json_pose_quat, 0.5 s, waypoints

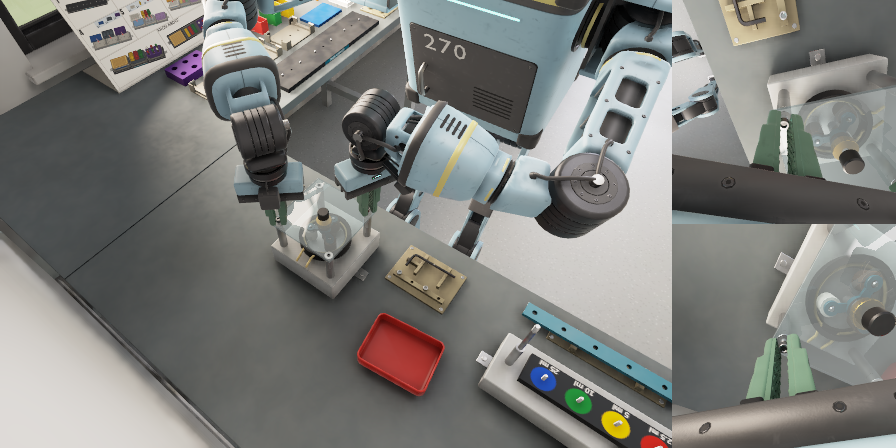R 552 -131 139, 0 0 -100, -64 77 0, 9. L 433 -9 139, 0 0 -100, 90 -44 0, 9. Base. Camera 872 272 781, -46 -38 -80, -60 80 -3
{"right": {"position": [0.552, -0.131, 0.139], "rotation": [0.002, -0.337, 0.941, -0.001], "gripper": 0.009}, "left": {"position": [0.433, -0.009, 0.139], "rotation": [0.001, 0.850, 0.527, 0.001], "gripper": 0.009}, "base": [0.000, 0.000, 0.000]}

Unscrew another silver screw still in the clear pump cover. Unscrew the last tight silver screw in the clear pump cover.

{"right": {"position": [0.552, -0.131, 0.141], "rotation": [0.001, -0.339, 0.941, -0.002], "gripper": 0.024}, "left": {"position": [0.434, -0.009, 0.139], "rotation": [0.001, 0.850, 0.526, 0.000], "gripper": 0.019}}
